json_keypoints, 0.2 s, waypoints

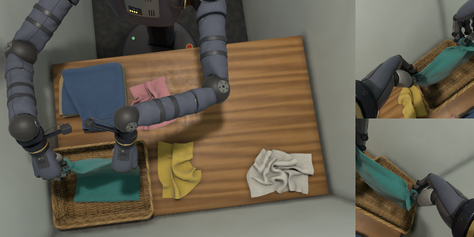R 717 -145 288, 12 3 -99, 93 34 12, 0, tips 20 49 121, 24 61 127, 6 55 126, -12 48 121, -28 51 109. L 667 39 297, 14 -14 -98, -99 -9 -13, 0, tips 16 -40 125, 22 -54 127, 4 -47 126, -13 -47 121, -28 -49 109. Base. Camera 579 217 1169, -9 -1 -100, -15 99 0
{"right": {"points": [702.9, -149.0, 406.7, 707.7, -148.8, 286.4, 726.4, -142.0, 288.8], "thumb": [19.8, 48.5, 120.9], "index": [23.8, 61.0, 127.1], "middle": [5.9, 55.0, 126.4], "ring": [-12.1, 48.5, 121.1], "little": [-27.9, 50.7, 108.8]}, "left": {"points": [650.3, 55.2, 414.3, 657.0, 37.8, 295.3, 676.8, 39.6, 297.9], "thumb": [16.4, -40.0, 125.1], "index": [21.8, -53.8, 126.6], "middle": [4.4, -47.3, 125.5], "ring": [-12.9, -47.4, 121.2], "little": [-27.9, -48.6, 108.8]}, "base": [0.0, 0.0, 0.000]}

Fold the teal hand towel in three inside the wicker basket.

{"right": {"points": [702.0, -152.2, 410.0, 707.3, -152.2, 289.7, 726.0, -145.6, 292.2], "thumb": [21.1, 79.6, 99.7], "index": [18.9, 30.8, 112.4], "middle": [5.2, 41.2, 118.8]}, "left": {"points": [649.2, 57.0, 415.5, 655.7, 39.8, 296.4, 675.8, 41.6, 299.0], "thumb": [21.5, -86.6, 96.1], "index": [17.9, -24.7, 111.4], "middle": [6.0, -33.6, 117.3], "ring": [-12.9, -47.2, 121.1]}, "base": [0.1, 0.0, 0.000]}
